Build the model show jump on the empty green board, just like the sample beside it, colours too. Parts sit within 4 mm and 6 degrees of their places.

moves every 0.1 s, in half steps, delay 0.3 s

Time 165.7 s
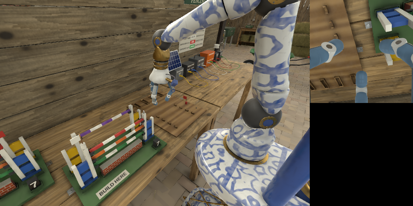C532 R508584398498600502400498494055t500464647i531518647m470518647e572489357

R562530584499532499500
R559530584501534499500
R561530586500534500500
R561530586499534499500
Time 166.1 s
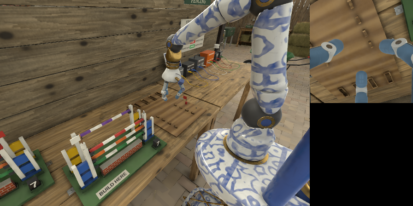C532 R522590416498600501402498519055t500464647i531518647m470518647e571490360

R558532586499532499500
R556534587500532500500
R555534588501532499500
R553534587501530499500
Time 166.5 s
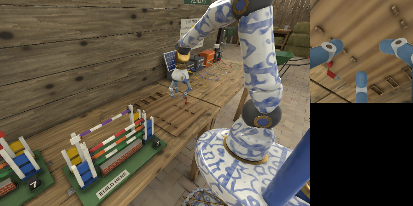C532 R536597434499600500410499544055t500464647i531518647m470518647e564493368

R549536585500526500500
R548538584500518500500
R537538566500510500500e487540559
R523536542e489530541
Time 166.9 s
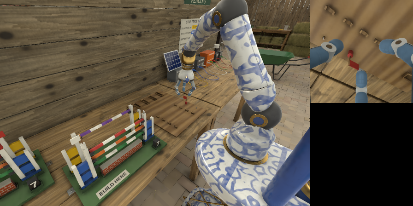C532 R548605453500600500423500564055t500464647i531518647m470518647e558500382

R511526520503500500500e495518521
hold
hold
hold
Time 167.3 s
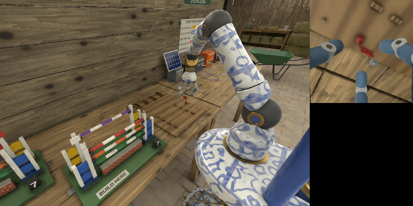C532 R555613465500600499427501569055t500464647i531518647m470518647e555508395

R500500500
R501508501t500506500i496497500m505497500
R501520501
R500532503t500506500i496497500m505497500
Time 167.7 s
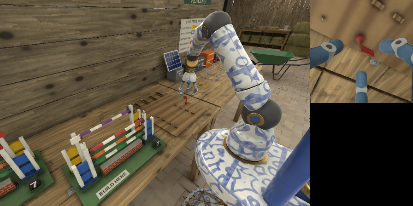C532 R555613466500600500427500569055t500464647i531518647m470518647e555509396

R500542503t500506500i495497500m505497500
R499546501t500506500m505497500
R499544501t500506500i495498500m505497500
R500540500t500506500i495498500m505497500
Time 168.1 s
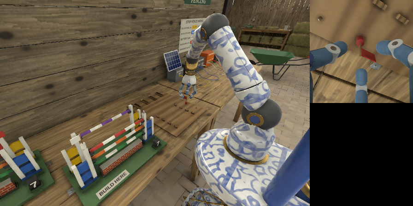C532 R556619466500600500427500569044t500471647i527515647m474515647e554511398

R501536499t500506500i495497500m505497500
R500524500t500506500i496497500m505497500
R500510500t500506500i496497500m506497500
Rt500506500i495497500m506497500
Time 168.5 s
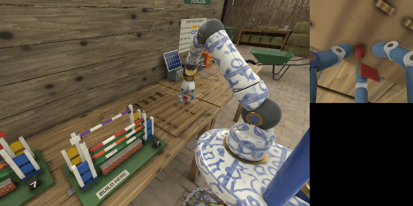C532 R556628466500600500427500569030t500478647i521513647m480512647e553515402

Rt500506499i495497500m506497499
Rt500506499i495497500m506496499
Rt500501499i495497500m501499499
Ri495497499
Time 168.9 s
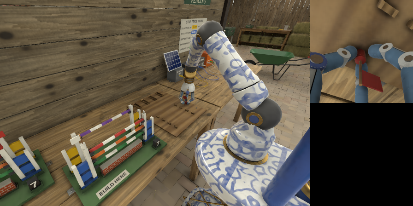C532 R556631466500600500427500569017t500485647i516509647m486508647e553517403

Ri495497500
Rt500502499i498499499m502498499
Rt500506498i495498497m507496497
Rt500508497i494497496m509495496
